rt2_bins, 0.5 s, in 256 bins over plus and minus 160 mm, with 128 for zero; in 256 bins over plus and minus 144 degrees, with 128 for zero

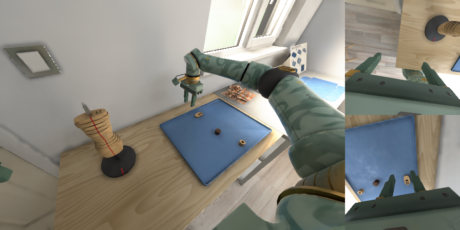R 597 -356 158, 0 0 -100, 99 14 0, 42. L 414 256 298, 0 0 -100, 0 -100 0, 110. Base. Head -28 42. Camera 194 -39 518, 66 -35 -67, -47 -88 0

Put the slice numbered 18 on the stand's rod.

0 138 63 68 128 128 129 159 128 128 128 128 128 128 0 128 128 128 128 128
